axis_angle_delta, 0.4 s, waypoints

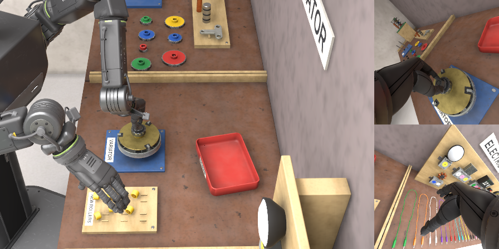R 560 -308 342, 0 0 -100, 100 0 0, 81, tips 13 -10 103, 18 89 104, 3 90 105, -11 90 102, -24 88 86. L 423 105 115, 1 1 -100, 9 -100 -1, 7, tips 11 -25 105, 13 -52 105, 6 -37 53, -9 -36 47, -18 -35 43. Base. Camera 979 -905 1235, -27 66 -70, 92 39 1

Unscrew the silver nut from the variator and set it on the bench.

right position: 0.0 0.0 0.0; rotation: -0.91 -0.41 0.02 0.1
left position: 0.0 0.0 0.2; rotation: 0.00 0.02 -1.00 9.5; gripper: 1.1; thumb: -0.1 0.3 0.0; index: 0.0 -0.2 0.0; middle: 0.0 0.0 0.0; ring: 0.0 0.1 0.0; little: 0.1 0.1 0.1
base: 0.0 0.0 0.1
